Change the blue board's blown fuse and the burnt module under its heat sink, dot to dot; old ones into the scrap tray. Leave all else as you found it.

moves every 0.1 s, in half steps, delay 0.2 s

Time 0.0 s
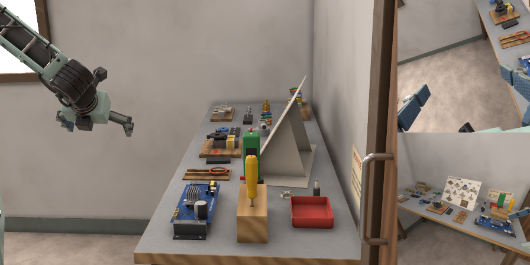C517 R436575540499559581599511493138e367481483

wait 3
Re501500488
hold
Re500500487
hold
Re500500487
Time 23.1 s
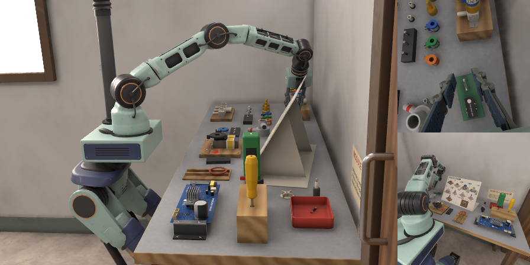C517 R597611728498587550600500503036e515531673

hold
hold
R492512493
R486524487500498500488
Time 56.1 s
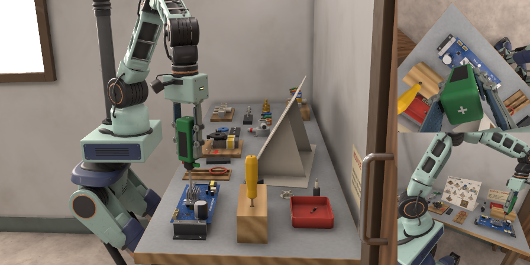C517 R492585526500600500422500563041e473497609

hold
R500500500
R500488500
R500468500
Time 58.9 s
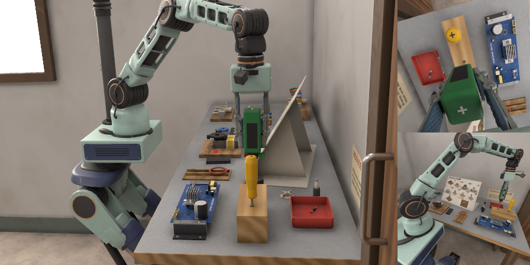C517 R532583528501600499401501513041e486508604

R498546501
R500544500
R501538502
R500526500
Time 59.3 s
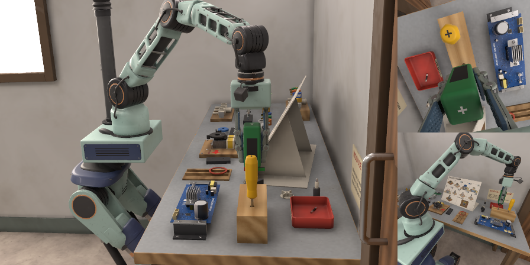C517 R532592528501600499401501513041e487509603

R500510500
hold
hold
R500502500500500500523
Re506502503
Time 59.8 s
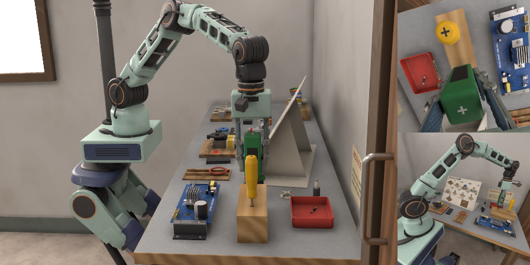C517 R532598528501600499401501513041e488510603

hold
hold
hold
hold
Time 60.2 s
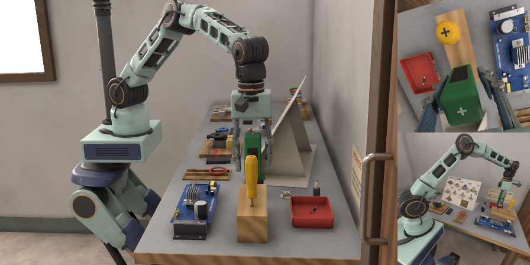C517 R532598528501600499401501513064e489510603

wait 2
R500484500
R500464500
R500444500
R500434500
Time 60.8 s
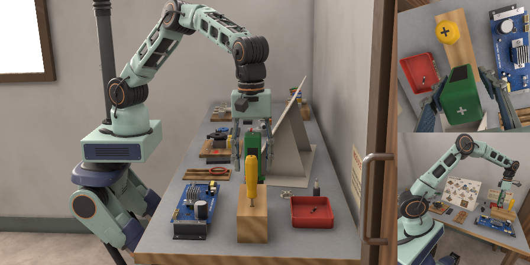C517 R532597528501600499401501513064e489510603

R500428500
R497428499500500500496
R489430497
R475438491500500500484
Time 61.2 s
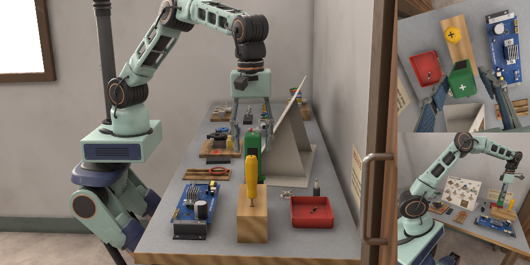C517 R532583528501600499401501513064e486508604

R445454481501502502500
R415480477503502501480
R406518479e468476508
R409546489500500500486
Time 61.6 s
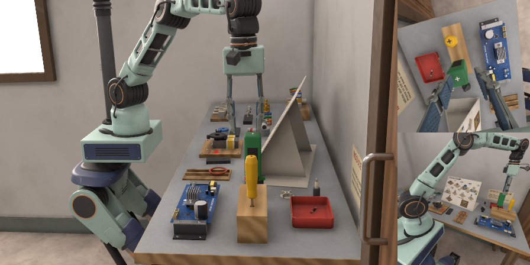C517 R528571527501600498401501513048e482506603

R418570498501502502500
R425580503
R435590505
R444590509
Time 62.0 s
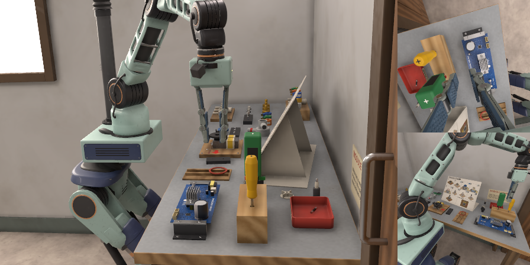C517 R506579523501600500401501515027e475500605

R457586509
R468580508
R481562503
R492542502
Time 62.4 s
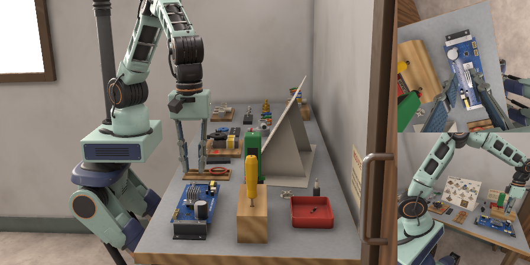C517 R493598525500600500401500515027e473499605

R498520501
hold
R500500500
hold
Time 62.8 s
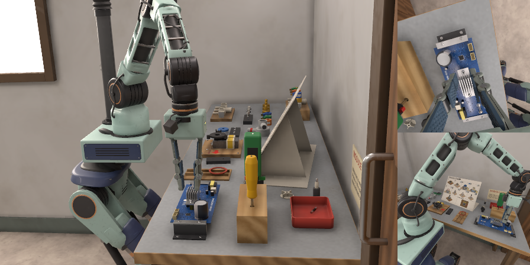C517 R491608525500600500401500515027e473501603

R500502500500500500493
R503512501
R504526500500500500490
R504534500
R502534499
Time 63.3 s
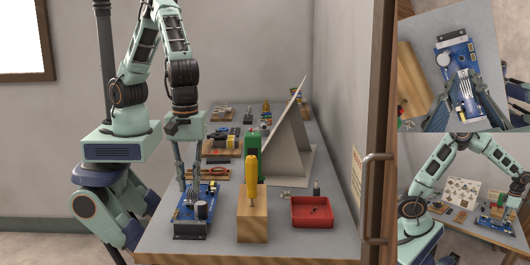C517 R491610525500600500401500515017e473501602

R500528500e512512493
R500520500
R501510502
R500504500
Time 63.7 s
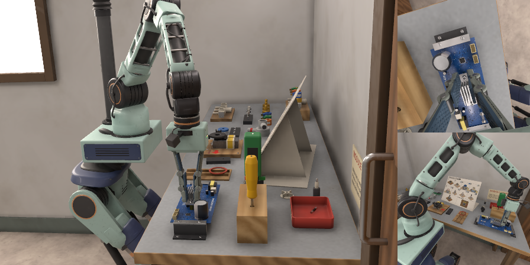C517 R492616525500600500401500515017e476504600

hold
R500500500
R500500500500500500483
hold
R500500500
hold
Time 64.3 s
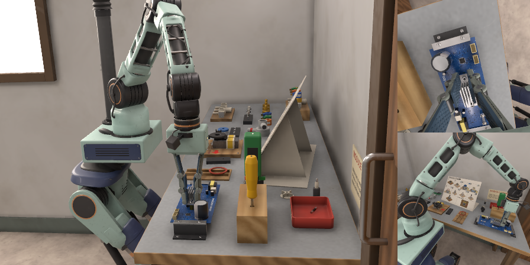C517 R492617525500600500401500515016e476504600

hold
hold
hold
hold
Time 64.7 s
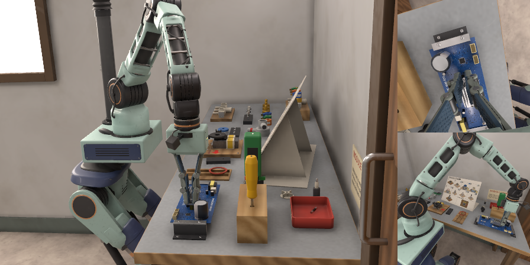C517 R492617525500600500401500515007e476504600

R500498500
R500494500
R499484498
R498472501
R501462511
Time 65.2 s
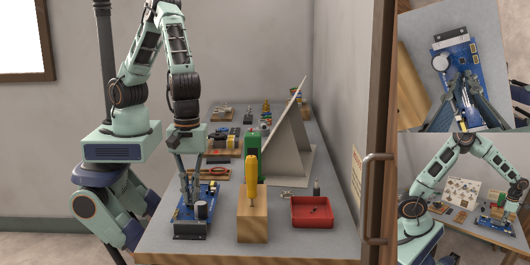C517 R492617525500600500401500515007e476504600

R507458526
R512474553
R515490576
R518498590
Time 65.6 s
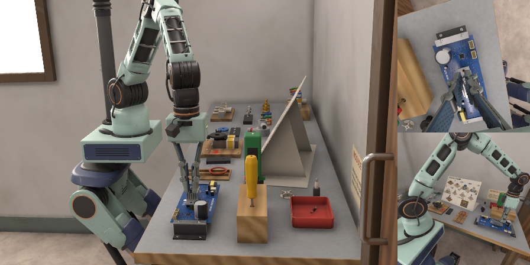C517 R492609528500600500401500515007e474500604

R518500590
R520500589
R520500589
R518500590
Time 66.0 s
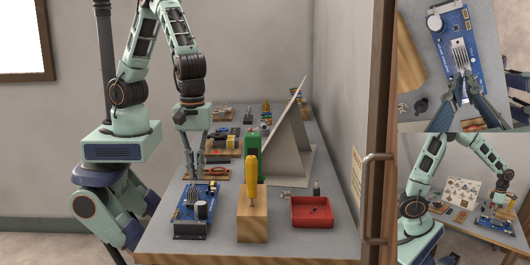C517 R495608543500600499401500515007e470493617

R518500590e480480549
R519502587
R518508581
R512530561
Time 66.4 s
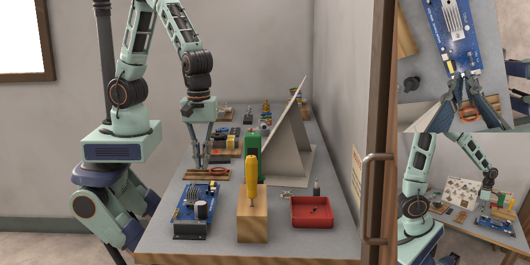C517 R500608565500600499401500516007e465487628

R508552537
R504568516
R501566506
R500554500
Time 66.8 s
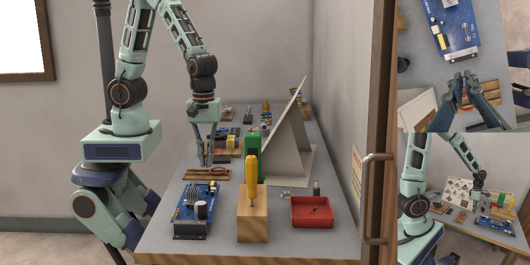C517 R503615579500600500401500515007e465486632

R500540500
R500528500
R500520500
R500510500
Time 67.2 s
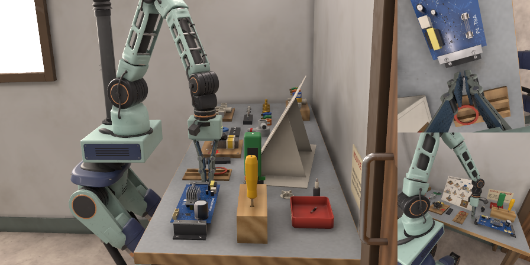C517 R503627579500600500401500516007e472490627

hold
hold
R500502500501500502510
R500502500501500502505
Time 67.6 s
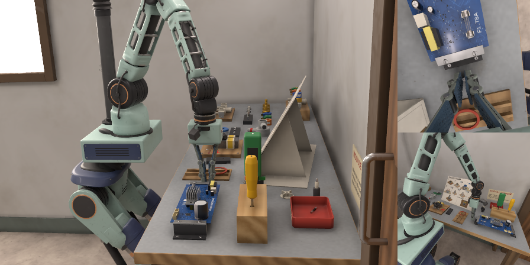C517 R503629579500600500401500516007e474491626

hold
hold
hold
hold
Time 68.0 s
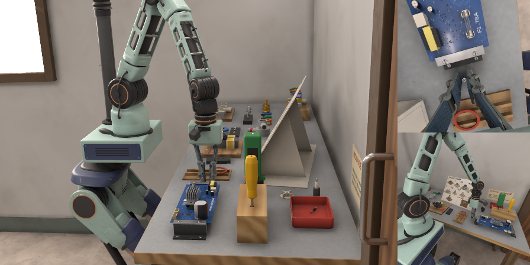C517 R503629579500600500401500516012e474491626

R500490500500500500506
R500478500
R500464500
R500452500
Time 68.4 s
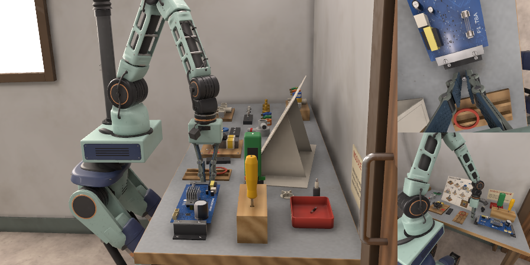C517 R503629579499600500401499516012e474491626

R499442498
R498438496
R497444486
R493452470
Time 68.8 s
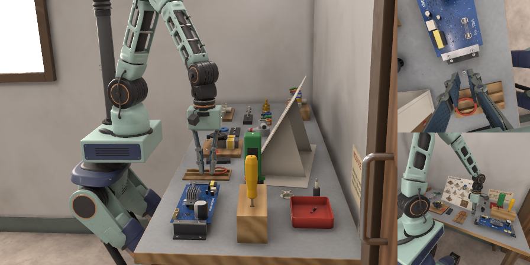C517 R503617579500600500401500516018e467487630

R486472447
R482490428
R481500420
R481502420e530520462
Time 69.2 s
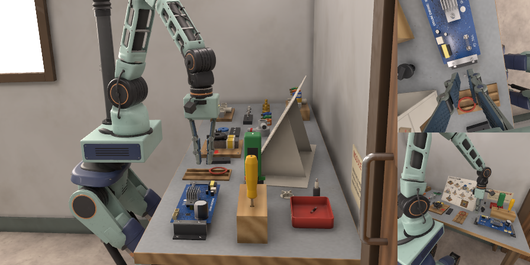C517 R501608571500600500401500516018e463486631

R481502420e529522460
R482502419e525522457
R483510434e520520460
R487522455e516518467
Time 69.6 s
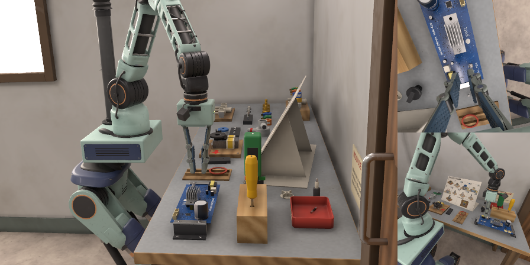C517 R496608553499600501401499515018e469490622

R494530476e515516476
R498534492
R501530502
R501522502
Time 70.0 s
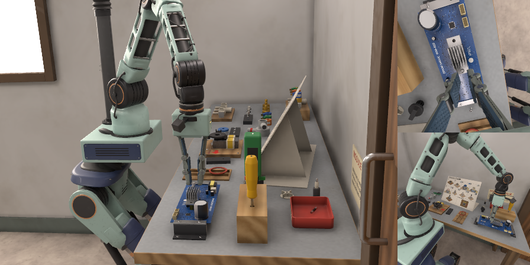C517 R494613544499600501401499515018e473495614

R501514502
R500504500499498498500
hold
R500500500500500500500
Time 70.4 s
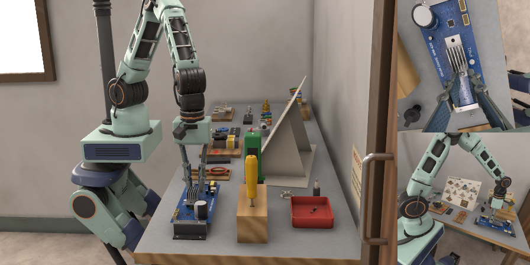C517 R494618545500600500401500515018e474496612

hold
R500500500500500500481
hold
hold
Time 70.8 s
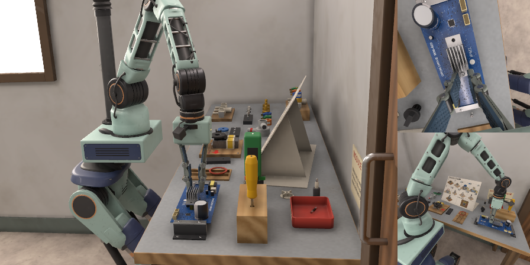C517 R494618545500600500401500515018e474496612

hold
hold
hold
hold
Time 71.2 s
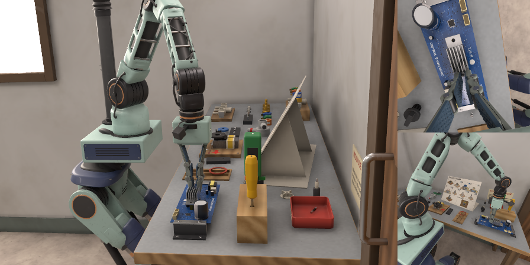C517 R494618545500600500401500515008e474496612

hold
R500498500
R501494497
R501486497
R500476500
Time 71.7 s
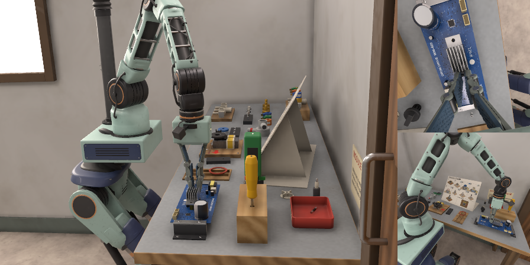C517 R494617545500600500401500515007e474496612

R499464507
R499458519
R496470545
R494488571
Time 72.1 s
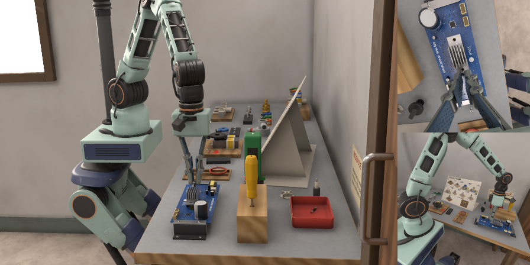C517 R494611545500600500401500515007e472494615

R492498583
R493500585
R493500585
R492500583
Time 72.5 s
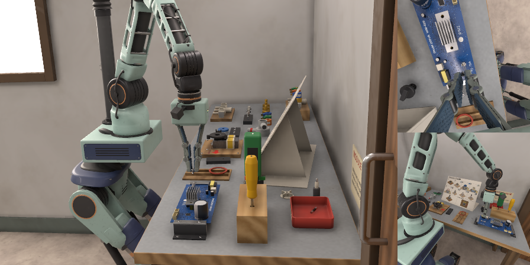C517 R493608561500600499401500515007e465488625

R491506582
R493516573
R496536549
R499556523
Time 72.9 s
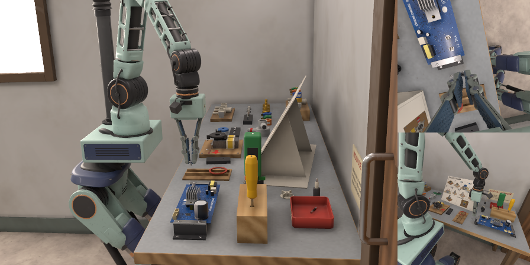C517 R491609579500600500401500515007e455484634

R499566507
R499562503
R498546501
R500532500
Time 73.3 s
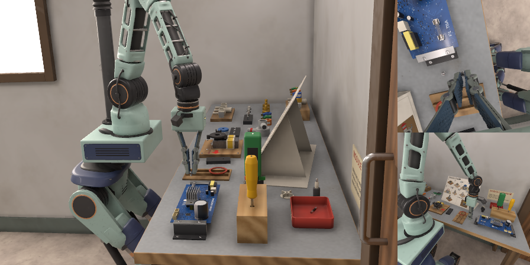C517 R491621584500600501401500515007e459485632

R502524499e523510492
R500520500e522508495
R500510500e510504497
hold
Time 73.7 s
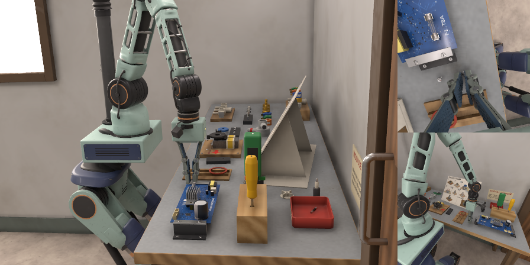C517 R491629584500600500401500515007e466487629

hold
R500500500
hold
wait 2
R500500500500500500510
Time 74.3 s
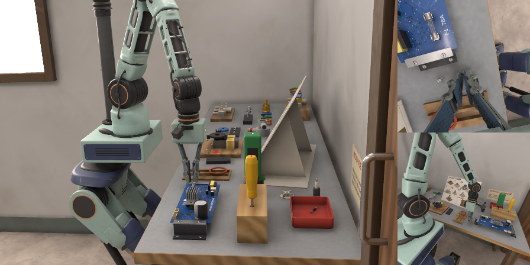C517 R491629583500600500401500515007e467488628

R500500500500500500505
hold
hold
hold
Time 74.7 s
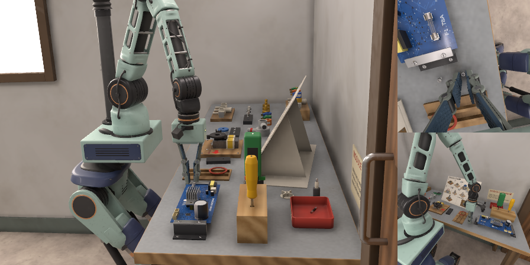C517 R491629584500600500401500515012e467488628

hold
hold
hold
R500492500500500500506
R500482500500500500507
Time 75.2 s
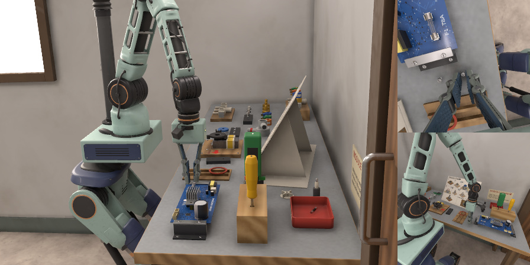C517 R491629584500600500401500515012e467488628

R499466494498500501500
R499454485495500503504
R496440466490500503500
R497432447485500506507
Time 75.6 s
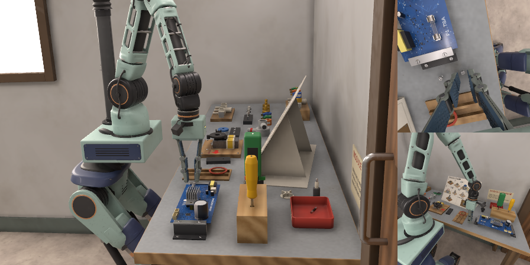C517 R491625583500600500401500515019e464486631

R497432434481500508500
R499434426477500508513
R499442417474500507500
R500456410471500506514
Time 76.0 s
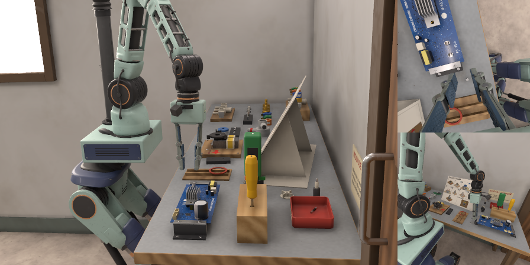C517 R490611573496599490401498515031e456484635

R504474405471500504500
R509488405468500503504
R512506415471500501500
R512520428475498500500
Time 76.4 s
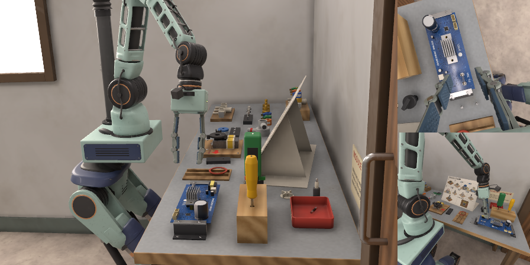C517 R490602556493596473401497516051e457484635

R506522447481498499500
R506516468486498498500
R505510484
hold
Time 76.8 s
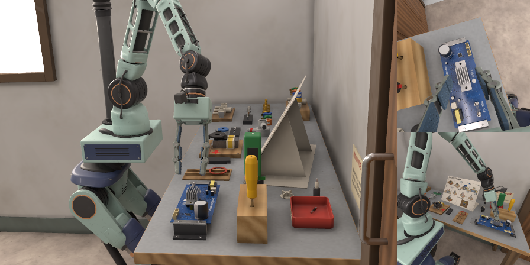C517 R492603539492589455401499516051e467487632

hold
R498500501
R500502500500500500495
R500516500
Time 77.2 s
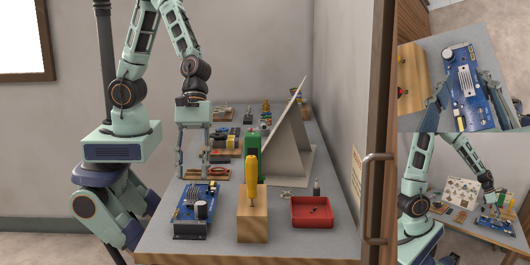C517 R493605536492587451401500515051e469488631

R502532499500500500493
R500544500e541518492
R500548500e543520491
R500538500e533518490
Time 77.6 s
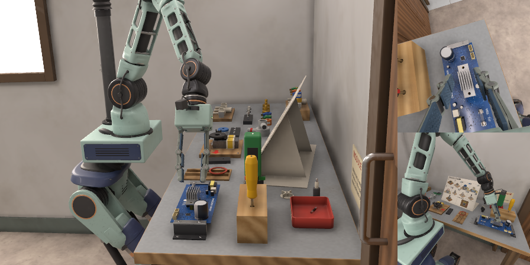C517 R493608536492587451401500515044e472489630

R500528500e522514491
R500516500e511506494
Re503502496
hold
